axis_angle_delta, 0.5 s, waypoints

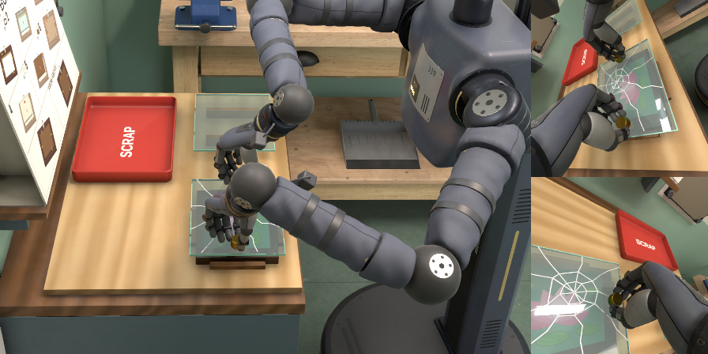R 505 57 68, 0 0 -100, 80 -61 0, 15, tips 15 32 123, 21 64 125, 4 62 124, -12 60 122, -28 62 109. L 532 232 68, 0 1 -100, -16 99 1, 16, tips 15 -33 124, 21 -64 125, 4 -63 125, -12 -60 122, -28 -62 109. Base. Camera 756 1414 1092, -18 -79 -59, -98 20 3

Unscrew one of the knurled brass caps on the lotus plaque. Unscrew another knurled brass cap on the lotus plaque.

right position: 0.1 -0.2 0.1; rotation: 0.00 0.00 1.00 63.0; gripper: 0.0; thumb: 0.2 2.3 -0.9; index: -0.1 -1.5 -0.4; middle: 0.1 -0.6 -0.2; ring: 0.0 -0.2 0.0; little: 0.0 -0.2 0.0
left position: 0.1 -0.2 0.1; rotation: 0.00 0.00 1.00 62.3; gripper: 0.0; thumb: 0.2 -2.4 -0.9; index: -0.1 1.6 -0.5; middle: 0.0 0.9 -0.3; ring: 0.0 0.2 0.0; little: 0.0 0.2 0.0
base: 0.0 0.0 0.0
